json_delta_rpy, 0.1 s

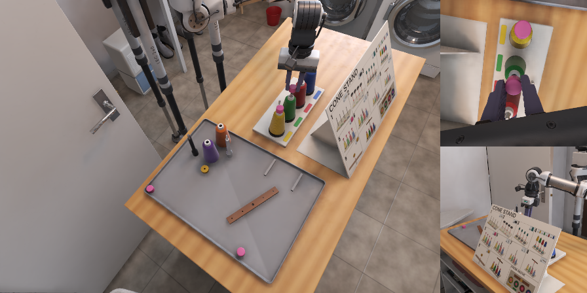R 660 89 178, 11 -14 -98, -79 -62 0, 23. Base. Camera 1020 -397 820, -45 23 -86, 60 79 -11

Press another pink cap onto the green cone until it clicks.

{"arm": {"grip": 0.00}}
